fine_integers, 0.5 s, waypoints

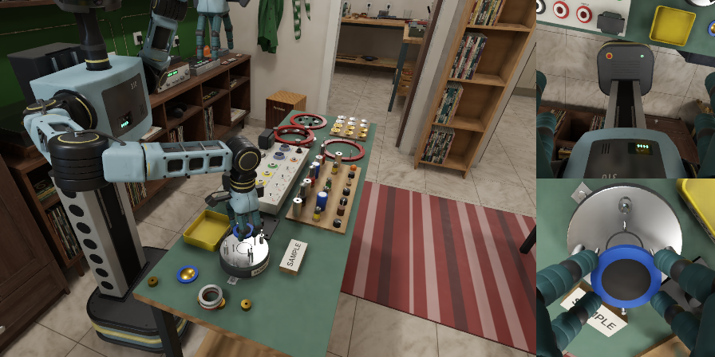R 541 -237 124, 0 0 -100, -60 80 0, 39, tips 19 -27 131, 19 28 131, -19 28 131, -19 -27 131. L 412 0 510, 0 0 -100, 0 -100 0, 112, tips 19 66 131, 19 -66 131, -19 -66 131, -19 66 131. Base. Camera 702 -811 680, -14 82 -56, 98 19 3
54098,-23681,12358,9861,-29807,-3,3905,1877,-2713,13067,1857,2812,13075,-1857,2816,13067,-1857,-2739,13064,41210,-25,50990,-31389,3,10,11170,1855,6610,13104,1857,-6608,13104,-1857,-6609,13104,-1857,6613,13101,0,0,0

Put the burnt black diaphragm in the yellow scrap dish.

47739,-20068,13662,22148,-22223,76,2424,1865,-2255,12994,1857,2117,12916,-1857,2049,12923,-1857,-2017,12920,41166,-24,51004,-31388,3,-11,11170,1855,6610,13104,1857,-6608,13104,-1857,-6609,13104,-1857,6613,13101,3,-1,3
